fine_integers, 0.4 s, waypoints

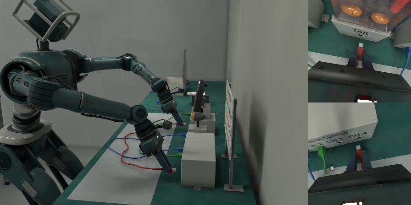R 609 -314 44, 50 0 -87, 0 -100 0, 16. L 610 204 44, 51 -1 -86, 0 -100 1, 16. Base. Camera 734 -1318 519, -16 96 -24, 99 16 -1
60868,-31389,4388,30327,16,8086,1596,60950,20416,4443,30268,-4,8205,1597,0,0,0

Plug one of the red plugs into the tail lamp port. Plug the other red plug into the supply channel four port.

61811,-31854,4510,30330,23,8088,0,61825,21024,4563,30281,-22,8331,0,2,-1,-2
